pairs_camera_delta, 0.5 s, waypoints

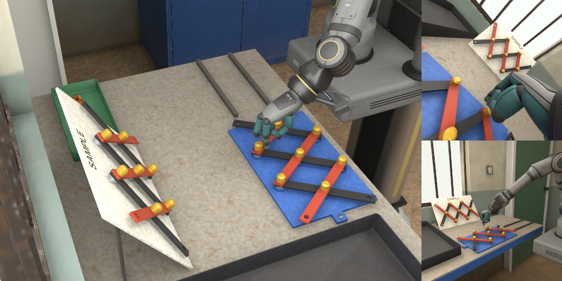R 115 7 1153, -18 78 59, -91 11 -41, 0, tips 18 37 67, 15 41 105, 5 37 62. Base. Camera 830, 2 -75 -66

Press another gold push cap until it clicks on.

position x=-13 y=-5 z=+36 rotation rx=+0.2 ry=+0.2 rz=+0.0 thumb thumb_x=+0 thumb_y=+0 thumb_z=+0 index index_x=+0 index_y=-1 index_z=+0 middle middle_x=+0 middle_y=+0 middle_z=+0 | base forward=+0 left=+0 turn_left=+0.0
